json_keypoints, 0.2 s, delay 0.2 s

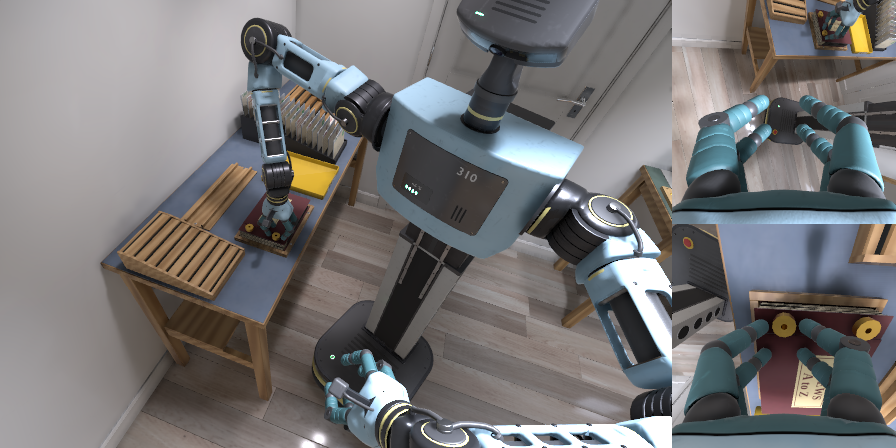R 183 -390 865, 0 0 -100, 45 -89 0, 31, tips 18 -23 131, 19 23 131, -19 23 131, -19 -23 131. L 453 80 1113, -24 -63 -74, -90 -14 41, 31, tips 19 24 131, 19 -23 131, -19 -23 131, -19 23 131. Base. Camera 638 140 1667, -56 -39 -73, -66 74 11
{"right": {"points": [183.1, -389.6, 985.4, 171.4, -367.1, 865.4, 194.3, -412.4, 865.4], "thumb": [18.2, -23.5, 131.2], "index": [18.6, 23.5, 131.1], "middle": [-18.6, 23.1, 130.9], "ring": [-18.6, -22.9, 130.7]}, "left": {"points": [481.7, 155.6, 1201.6, 430.4, 76.7, 1122.9, 476.0, 84.0, 1102.1], "thumb": [18.6, 23.5, 131.3], "index": [18.6, -23.4, 131.4], "middle": [-18.6, -22.8, 131.2], "ring": [-18.6, 22.8, 131.4]}, "base": [0.0, 0.0, 0.000]}

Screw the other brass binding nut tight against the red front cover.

{"right": {"points": [198.4, -399.7, 984.7, 173.2, -398.9, 864.8, 223.3, -401.1, 864.7], "thumb": [18.7, -23.6, 131.2], "index": [18.6, 23.2, 131.0], "middle": [-18.6, 23.2, 130.8], "ring": [-18.6, -23.0, 130.6]}, "left": {"points": [481.8, 155.8, 1201.5, 430.4, 76.9, 1122.9, 476.2, 84.2, 1102.1], "index": [18.6, -24.1, 131.5], "middle": [-18.6, -22.6, 131.3], "ring": [-18.6, 22.7, 131.4]}, "base": [0.0, -0.1, 0.000]}
